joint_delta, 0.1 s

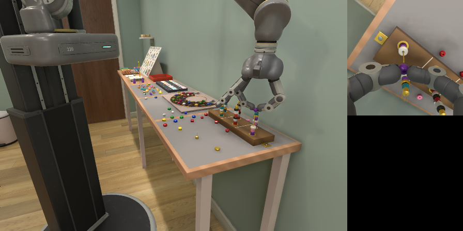R joints -50 59 -35 86 -123 -58 20, 604 287 916, -3 0 -100, -100 5 3, 7, tips 0 -18 158, 30 115 165, 0 12 160, -30 111 167. Torso joints 877. Base. Camera 693 -368 1138, -49 79 -36, 86 51 -3

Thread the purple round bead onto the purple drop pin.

R526503520497518499475493t500503499i500502498m500496498r500500500 B500500500
